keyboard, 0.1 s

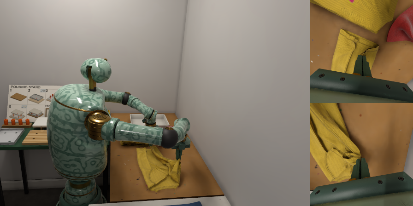R 190 779 1241, 0 100 0, 96 0 27, 3. L 27 806 1434, 6 100 -1, 95 -5 30, 1. Base. Camera 878, 2 34 94, 100 -7 0

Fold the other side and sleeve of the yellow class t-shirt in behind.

R> f1 x3 L> r6 w3 x1
